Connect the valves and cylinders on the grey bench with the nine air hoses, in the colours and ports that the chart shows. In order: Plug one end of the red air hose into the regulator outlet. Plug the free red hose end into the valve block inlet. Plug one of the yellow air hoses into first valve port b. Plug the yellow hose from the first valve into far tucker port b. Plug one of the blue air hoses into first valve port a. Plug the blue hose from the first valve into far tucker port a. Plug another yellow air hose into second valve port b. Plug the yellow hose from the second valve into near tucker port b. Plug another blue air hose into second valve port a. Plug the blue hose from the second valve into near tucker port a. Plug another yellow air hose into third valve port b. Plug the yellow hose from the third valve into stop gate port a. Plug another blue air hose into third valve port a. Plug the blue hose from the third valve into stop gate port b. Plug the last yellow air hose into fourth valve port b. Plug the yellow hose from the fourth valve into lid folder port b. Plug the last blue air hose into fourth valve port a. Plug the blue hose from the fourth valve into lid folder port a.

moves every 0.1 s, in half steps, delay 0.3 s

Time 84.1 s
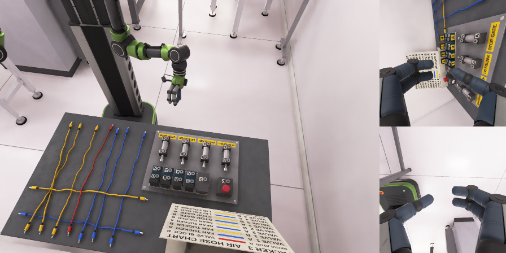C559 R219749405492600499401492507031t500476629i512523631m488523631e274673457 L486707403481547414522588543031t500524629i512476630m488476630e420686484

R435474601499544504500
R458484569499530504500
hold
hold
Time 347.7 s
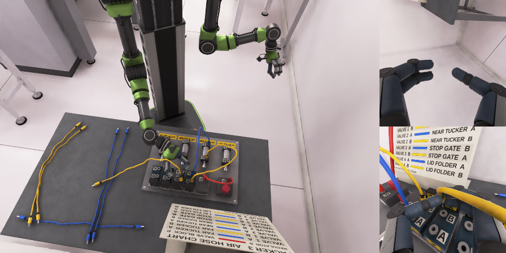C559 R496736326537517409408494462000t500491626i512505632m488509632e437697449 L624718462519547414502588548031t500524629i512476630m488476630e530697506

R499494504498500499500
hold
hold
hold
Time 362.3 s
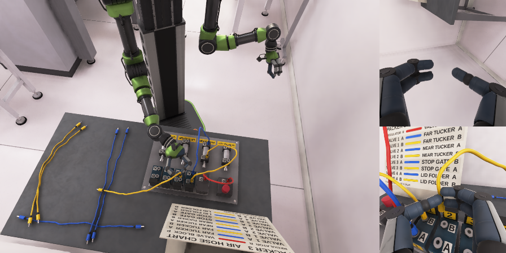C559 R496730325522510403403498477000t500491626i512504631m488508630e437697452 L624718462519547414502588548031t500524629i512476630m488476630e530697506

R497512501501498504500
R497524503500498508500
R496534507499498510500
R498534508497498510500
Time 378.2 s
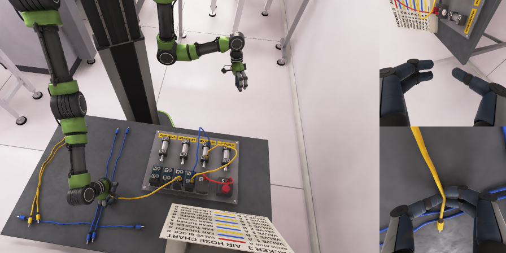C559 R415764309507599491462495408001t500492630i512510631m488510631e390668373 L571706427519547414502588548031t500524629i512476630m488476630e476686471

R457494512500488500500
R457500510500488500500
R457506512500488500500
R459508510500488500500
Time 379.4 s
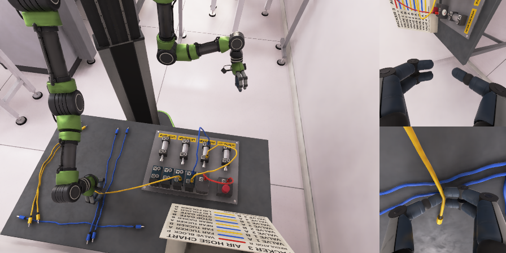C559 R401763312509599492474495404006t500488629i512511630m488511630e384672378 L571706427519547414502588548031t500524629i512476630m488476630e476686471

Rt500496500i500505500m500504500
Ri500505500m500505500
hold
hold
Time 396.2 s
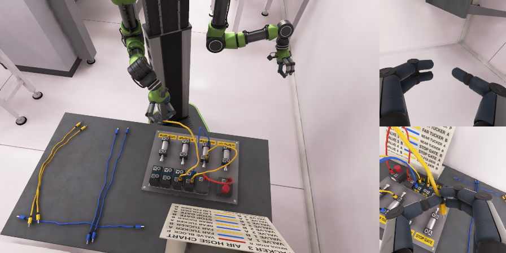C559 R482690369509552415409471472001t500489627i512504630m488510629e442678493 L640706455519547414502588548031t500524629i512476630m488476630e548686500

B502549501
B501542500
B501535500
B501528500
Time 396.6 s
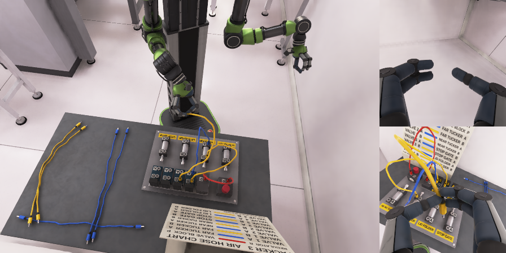C559 R505690378509552415409471472001t500489627i512504630m488510630e463678501 L663707464519547414502588548031t500524629i512476630m488476630e570686508

B500520500
B500511500
hold
hold
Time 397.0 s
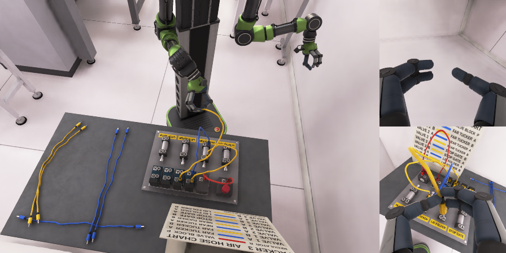C559 R518690383509552415409471472001t500489627i512504631m488510630e475678506 L675706469519547414502588548031t500524629i512476630m488476630e581686513

hold
hold
hold
hold
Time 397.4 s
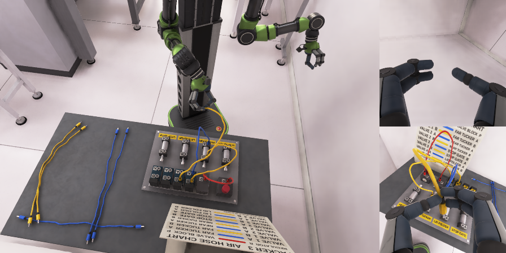C559 R519690383509552415409471472000t500490627i512504631m488510630e475678506 L676706470519547414502588548031t500524629i512476630m488476630e582686513

R517494518489496488500
R537494530478490476500
R571512528471484466500
R598534516470478461500
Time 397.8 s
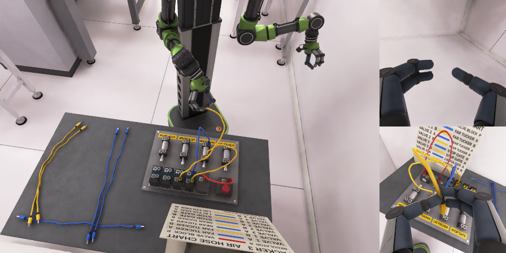C559 R519690383509552415409471472000t500490626i512504631m488510630e475677507 L676706470519547414502588548031t500524629i512476630m488476630e582686513

R620556500472476462500
R628570487476478463500
R631580478479480468500
R626588472480482471500
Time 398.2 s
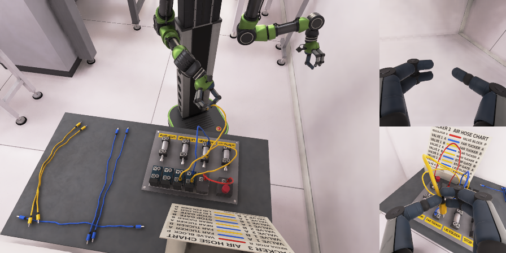C559 R531692387525536410407483467000t500490626i512504631m488510630e468675510 L676706470520547414502588548031t500524629i512476630m488476630e582686513

R602602463481490473500
R572618451484498476500
R534630437484510483500
R506632427487522488500
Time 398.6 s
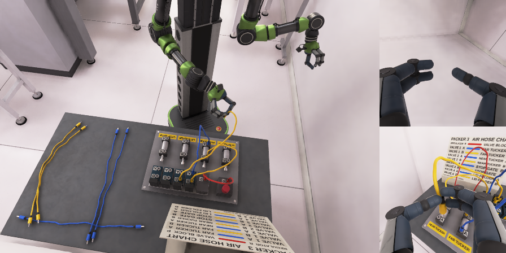C559 R552704384540519410409495458000t500490626i512504631m488510630e467680495 L676706470519547414502588548031t500524629i512476630m488476630e582686513

R479614420489532495500
R461592417492536498500
R463562424496530501500
R477538432
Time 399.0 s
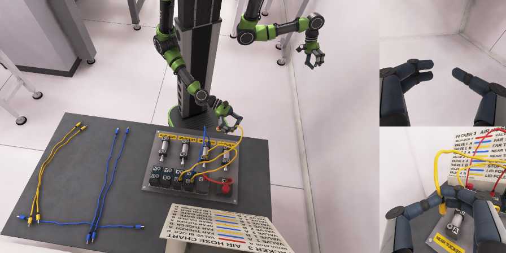C559 R559724374536507407407501464000t500490626i512504631m488510630e477685481 L676706470519547414502588548031t500524629i512476630m488476630e582686513

R495520442
R505514445500504500500
R508512446
R510510449
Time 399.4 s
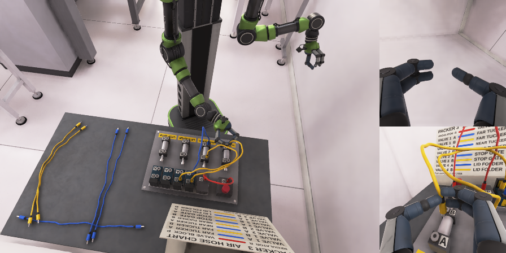C559 R554735361522505403402500478000t500490626i512504631m488510630e484686471 L676706469519547414502588548031t500524629i512476630m488476630e582686513

R508506463
hold
hold
hold
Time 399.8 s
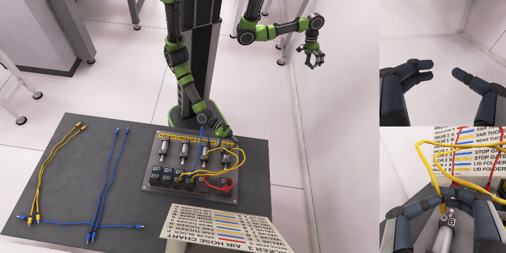C559 R555737352521504402402500479000t500490626i512504631m488510630e489686463 L676706470519547414502588548031t500524629i512476630m488476630e582686513

hold
hold
R497500501
hold
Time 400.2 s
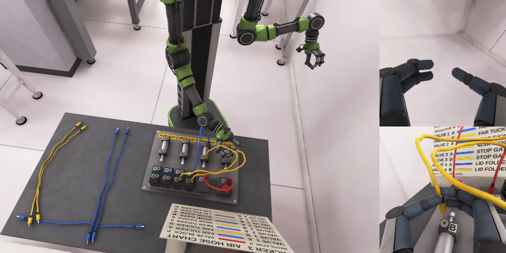C559 R556737351521505402402500479000t500490626i512504631m488510630e490686462 L676706470519547414502588548031t500524629i512476630m488476630e582686513

hold
hold
hold
hold
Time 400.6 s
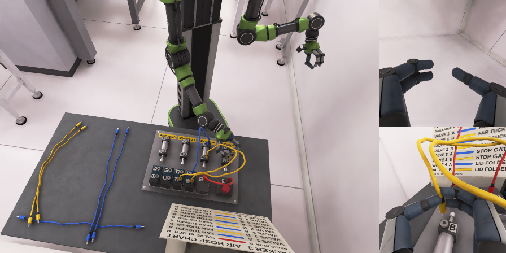C559 R556737351521505402402500479000t500490626i512504631m488510630e490686462 L676706470519547414502588548031t500524629i512476630m488476630e582686513

hold
hold
R500508506500498506500
R501518511501498511500
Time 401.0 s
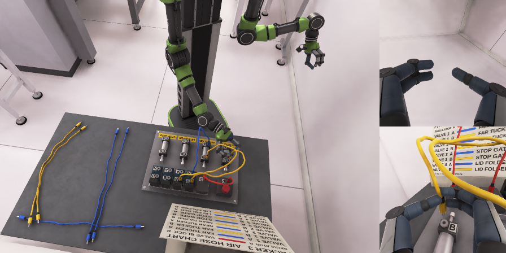C559 R556737351521505402402500479000t500490626i512504631m488510630e490686462 L676706470519547414502588548031t500524629i512476630m488476630e582686513

R501522511501498511500
R500520506
R501516503
R501512498
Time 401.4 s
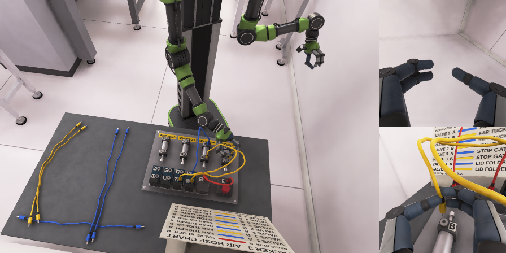C559 R556739351521506402402497479000t500490626i512505631m488510630e490686462 L676706470519547414502588548031t500524629i512476630m488476630e582686513

R501510496
R499508496
R499508496
R499510497
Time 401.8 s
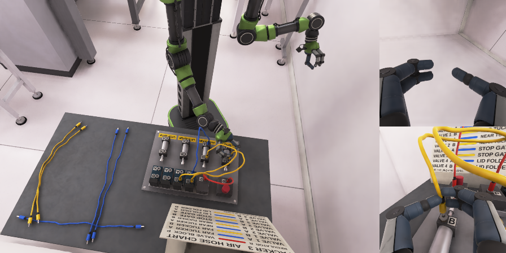C559 R556742352521506403403495478000t500490626i512505631m488510630e491686460 L676706470519547414502588548031t500524629i512476630m488476630e582686513

R498510499
R497514503
R496516505
R498516506
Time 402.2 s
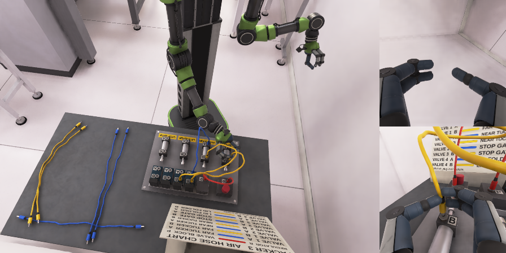C559 R556743351522506403403495478000t500490626i512505631m488510630e492685459 L676706470519547414502588548031t500524629i512476630m488476630e582686513

R498518506
R499518504
R496520505
R496520507
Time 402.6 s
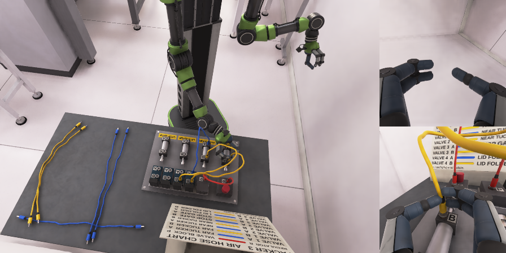C559 R556745351522506403403495478001t500490626i512505631m488511630e493685457 L676706470519547414502588548031t500524629i512476630m488476630e582686513

R494520506
R495518503
R496514499
R497512497
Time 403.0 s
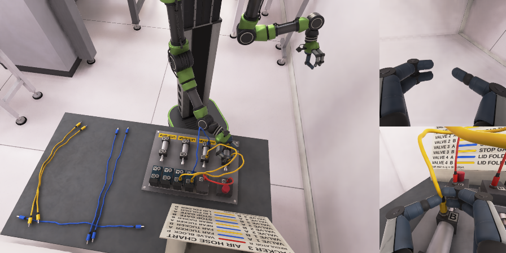C559 R556746351522506403403495478001t500490626i512505631m488511630e494685456 L676706470519547414502588548031t500524629i512476630m488476630e582686513

R497512497
hold
R496510501
R497508503
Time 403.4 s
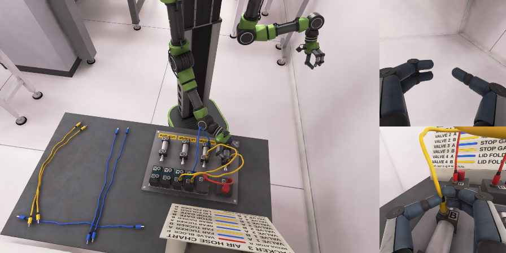C559 R557747351522506403403495478001t500490626i512505631m488511630e494685455 L676706470519547414502588548031t500524629i512476630m488476630e582686513

hold
hold
hold
hold
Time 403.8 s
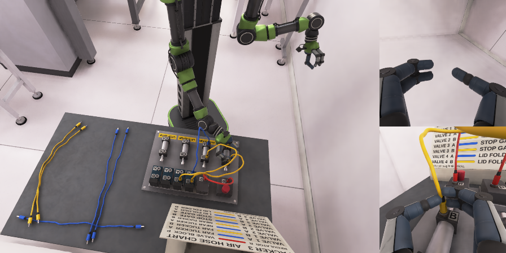C559 R557747351522506403403495478001t500490626i512505631m488511630e494685455 L676706470519547414502588548031t500524629i512476630m488476630e582686513

R497502503
R497494503
R497494501t500506496i500494494m500494496
R497494501t500495501i500507498m500504499
Rt500488503i500515499m500510501
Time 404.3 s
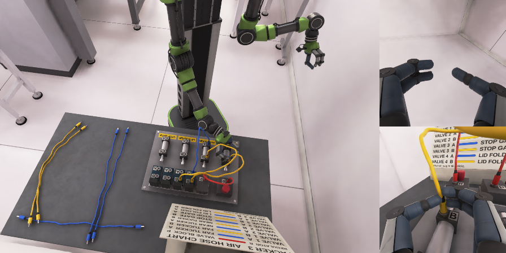C559 R557747351522506403403495478001t500490626i512505631m488511630e493685456 L676706470519547414502588548031t500524629i512476630m488476630e582686513

Rt500486504i500516499m500511501
Ri500513500m500509501
Rt500495501i500506500
Rt500499500m500501500
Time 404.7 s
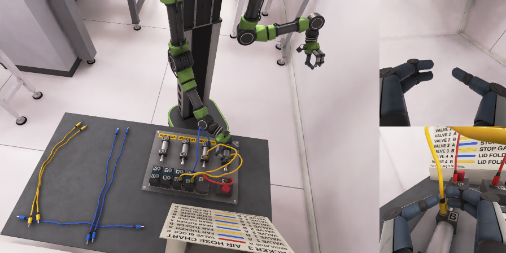C559 R556746351522506403403495478019t500481629i512517630m488518630e493685457 L676706470519547414502588548031t500524629i512476630m488476630e582686513

R499496502
R497480510
R495462522t500496500i500504500m500505500
R491452535t500491500i500509500m500509500
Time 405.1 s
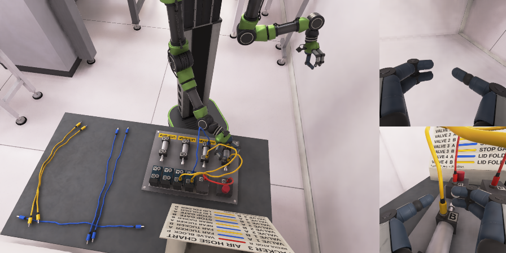C559 R556746351521506403403495478029t500476630i512523630m488522630e493685457 L676706470519547414502588548031t500524629i512476630m488476630e582686513

R486454550t500496500i500504500m500504500
R484460566t500491504i500510504m500510504
R481462580499498497500t500495504i500504500m500504500
R492450579500494494500t500489511i500511511m500512511
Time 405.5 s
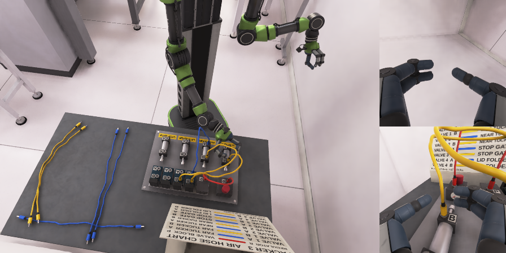C559 R556740355522507403403495478041t500470630i512529630m488528631e488686465 L676706470519547414502588548031t500524629i512476630m488476630e582686513

R503430566502488486500t500490513i500511514m500512514
R508400521502486480500t500493510
R505378476501486475500t500495505i500505506
R493368435501490475500i500501502
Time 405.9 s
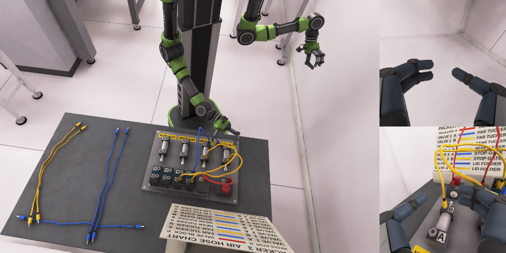C559 R554732367524507403403498476063t500460640i512540640m488540641e479685477 L676706470519547414502588548031t500524629i512476630m488476630e582686513

R479372412503492478500t500498501
R465378399504494480500
R453382395505494483500t500501500i500499500
R440386397509496486500t500505500i500496500m500497500
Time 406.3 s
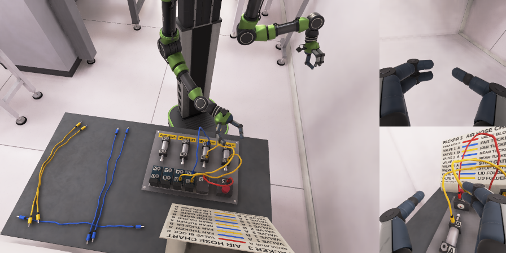C559 R554713361531504405405511469072t500455645i512544646m488544647e480685479 L676706470519547414502588548031t500524629i512476630m488476630e582686513

R427392400512498489500t500503497i500497496m500497496
R410404405513498492500t500504500i500497500m500497500
R394420410515500492500t500509499i500493500m500493500
R374452419516500495500t500503495i500498496m500498496
